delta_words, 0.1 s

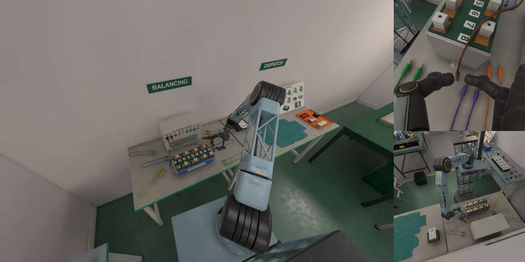R 152 887 692, -49 76 -42, -68 -4 73, 19, tips 0 -22 158, 30 123 159, 0 20 160, -30 123 159. Camera 953, 0 71 71, 100 0 0

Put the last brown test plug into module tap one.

R left 6 down 20 near 6 tipaway 0t500500500i500502498m500500500r500502498
